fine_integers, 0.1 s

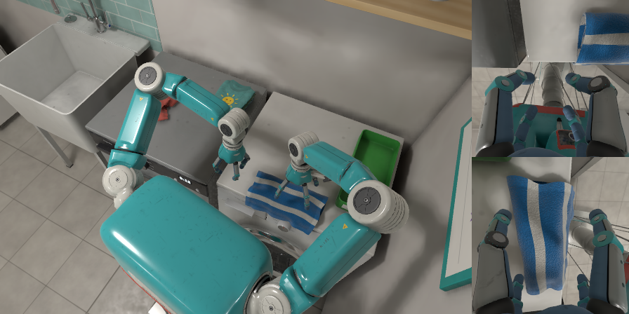R 403 -138 953, -8 -14 -99, -82 57 -1, 126, tips 0 -73 123, 73 0 123, 0 73 123, -73 0 123. L 319 75 992, -10 -2 -100, 82 -58 -7, 60, tips 0 37 123, 37 0 123, 0 -37 123, -37 0 123. Base. Camera -111 -249 1871, 45 32 -83, 59 -81 1
40298,-13849,95284,13853,-26637,1262,12610,0,-7253,12329,7280,0,12322,0,7298,12314,-7258,0,12306,31914,7465,99186,-27620,-14360,1499,6041,0,3667,12342,3731,0,12320,0,-3714,12300,-3670,0,12297,0,0,0

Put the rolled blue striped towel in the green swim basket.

40637,-12886,95246,14126,-26890,1290,12610,0,-7237,12334,7340,0,12256,0,7313,12320,-7302,0,12323,31767,8631,99545,-27717,-14412,1049,6007,0,3646,12339,3762,0,12335,0,-3754,12318,-3649,0,12299,2,-1,2
